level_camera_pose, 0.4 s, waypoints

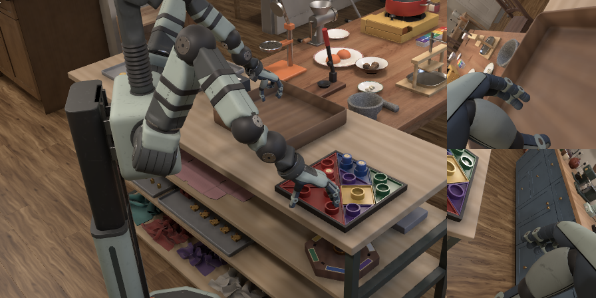R 141 834 1068, 0 100 0, 99 0 12, 81, tips 13 -10 103, 18 89 104, 3 90 105, -11 90 102. L 90 928 1811, 0 100 -2, -92 -1 -39, 45, tips 13 -10 105, 20 -68 106, 5 -68 105, -8 -34 55. Base. Camera 1039, -5 53 85, 100 9 0
R535709517500600500599500512081t500500500i500500500m500500500r500500500 L523732703500600498408499461045t500500500i500500500m500500500r500500500 B500500500

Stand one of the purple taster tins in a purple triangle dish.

R535708517 L505731735500600499424499435045
